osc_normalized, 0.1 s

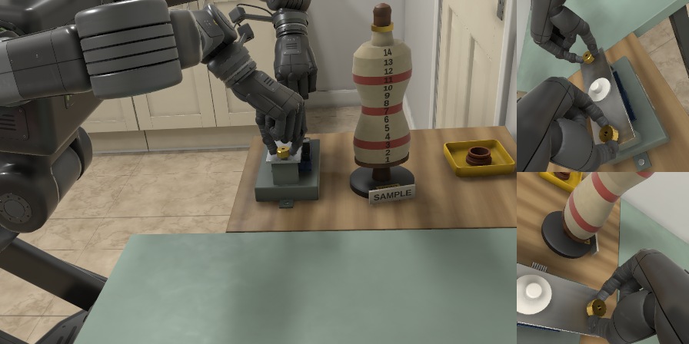R 466 -83 99, 0 0 -100, 96 -27 0, 9, tips 13 29 125, 15 62 125, 7 45 62, -10 43 56, -22 42 51. L 465 75 99, 0 -1 -100, -8 100 -1, 8, tips 16 -32 124, 15 -64 125, 6 -45 63, -10 -43 56, -22 -42 51. Base. Camera 559 -919 518, -15 86 -48, 99 11 -10

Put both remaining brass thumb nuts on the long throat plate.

[0.003, 0.001, 0.001, 0.007, 0.002, 0.020, 0.79, -0.003, -0.011, 0.001, 0.000, 0.000, 0.000, 0.000, 0.000, 0.000, 0.000, 0.000, 0.000, 0.000, 0.000, 0.000, -0.004, -0.003, -0.001, -0.005, 0.007, 0.024, 0.81, 0.000, 0.000, 0.000, 0.000, 0.000, 0.000, 0.000, 0.000, 0.000, 0.000, 0.000, 0.000, 0.000, 0.000, 0.000, 0.000, 0.000, 0.000]
